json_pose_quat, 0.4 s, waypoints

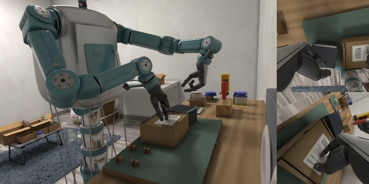R 421 -20 901, 32 -25 -91, 12 97 -22, 12, tips 15 27 125, 15 65 126, 6 43 75. L 457 174 987, -76 -44 -47, -33 -36 87, 5, tips 15 -32 125, 16 -61 126, 7 -44 74. Base. Camera 701 -682 1139, -50 85 -18, 87 49 -8
{"right": {"position": [0.421, -0.020, 0.901], "rotation": [0.169, 0.038, 0.977, -0.121], "gripper": 0.012, "thumb": [0.015, 0.027, 0.125], "index": [0.015, 0.065, 0.126], "middle": [0.006, 0.043, 0.075]}, "left": {"position": [0.457, 0.174, 0.987], "rotation": [0.428, 0.771, -0.373, -0.288], "gripper": 0.005, "thumb": [0.015, -0.032, 0.125], "index": [0.016, -0.061, 0.126], "middle": [0.007, -0.044, 0.074]}, "base": [0.000, 0.000, 0.000]}

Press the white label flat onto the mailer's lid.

{"right": {"position": [0.439, -0.050, 0.905], "rotation": [0.183, 0.040, 0.974, -0.123], "thumb": [0.015, 0.029, 0.124], "index": [0.015, 0.067, 0.126], "middle": [0.005, 0.044, 0.074]}, "left": {"rotation": [0.429, 0.774, -0.368, -0.285], "gripper": 0.006, "thumb": [0.015, -0.033, 0.124], "index": [0.015, -0.061, 0.125]}, "base": [-0.001, 0.000, 0.000]}
